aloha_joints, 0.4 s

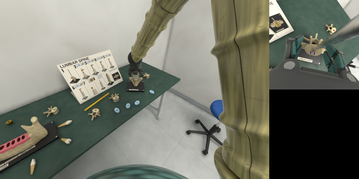R joints 147 -4 15 107 -76 -18 91, 836 -89 146, 59 -9 -80, -15 -99 0, 74. Torso joints 495. Base. Head -6 40. Camera 136 -9 572, 76 -8 -65, -10 -99 0
[2.564, -0.063, 0.255, 1.874, -1.318, -0.311, 1.581, 0.66, 0.495, 0.000, 0.000, 0.000, -0.100, 0.701]

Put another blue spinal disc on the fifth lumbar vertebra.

[2.697, -0.141, 0.283, 2.018, -1.300, -0.315, 1.711, 0.60, 0.495, 0.000, 0.000, 0.000, -0.100, 0.701]
